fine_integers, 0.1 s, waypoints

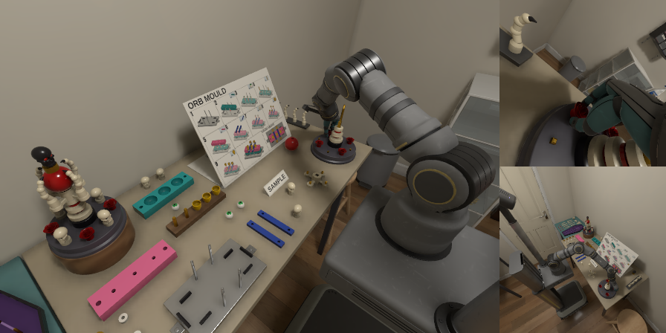R 437 -399 843, -2 0 -100, -15 -99 1, 7, tips 13 25 104, 13 52 105, 5 37 53. Base. Camera 112 489 1400, 50 -59 -64, -76 -65 0
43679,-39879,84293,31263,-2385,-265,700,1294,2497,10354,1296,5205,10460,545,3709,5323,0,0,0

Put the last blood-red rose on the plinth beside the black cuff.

43667,-39879,84317,31264,-2385,-268,0,1301,2577,10357,1295,5157,10460,537,3710,5388,5,1,1
